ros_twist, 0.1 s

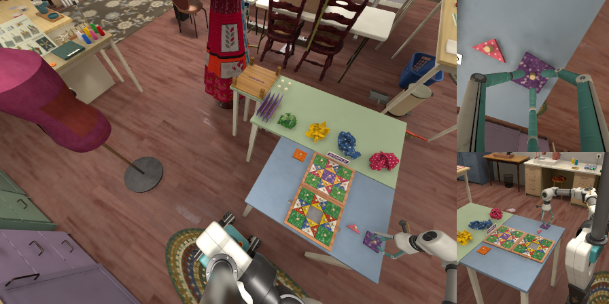R 591 -547 41, 1 0 -100, 8 -100 0, 37, tips 0 -25 199, 21 13 199, -22 13 199. Base. Camera 86 32 1039, 33 32 -89, 68 -73 -1

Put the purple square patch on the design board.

twist: {linear: {x: -0.001, y: -0.006, z: -0.009}, angular: {x: 0.00, y: 0.00, z: 0.00}}
gripper: {position: 0.037}
thumb: {thumb_x: 0.000, thumb_y: 0.010, thumb_z: 0.000}
index: {index_x: 0.000, index_y: 0.000, index_z: 0.000}
middle: {middle_x: 0.010, middle_y: -0.005, middle_z: 0.000}
cmd_vel: {linear: {x: 0.000, y: 0.000}, angular: {z: 0.00}}
